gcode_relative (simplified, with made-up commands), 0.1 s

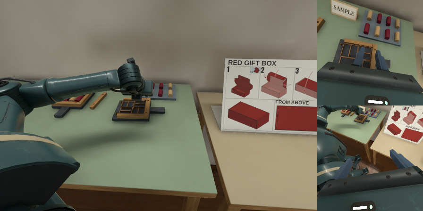R 249 -283 1215, 35 70 -62, 92 -37 10, 110. L 513 419 934, 62 37 -69, 52 -85 1, 32. Base. Head 34 34. Camera 102 50 1247, 68 47 -56, 57 -82 0

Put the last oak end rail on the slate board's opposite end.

T2 G91 G1 X-9.8 Y21.2 Z3.4 A-0.3 B0.4 C-0.6 S31.7
